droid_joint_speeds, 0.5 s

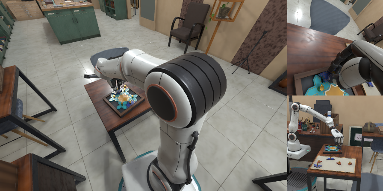R joints -16 3 115 -51 43 54, 621 87 70, 2 -2 -100, 93 -38 3, 4, tips 21 54 177, 34 78 178, 9 80 178, -14 58 90, -31 56 81. Torso joints 295. Base. Camera 15 127 612, 64 -26 -73, -37 -93 0

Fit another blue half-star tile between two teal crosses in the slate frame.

[0.01, 0.00, 0.00, 0.01, -0.01, -0.01, 1.00, 0.000, 0.000, 0.000, 0.000, 0.000, 0.000, 0.000, 0.000, 0.000, 0.000, 0.000, 0.000, 0.000, 0.000, 0.000, 0.000, 0.000, 0.000, 0.000]
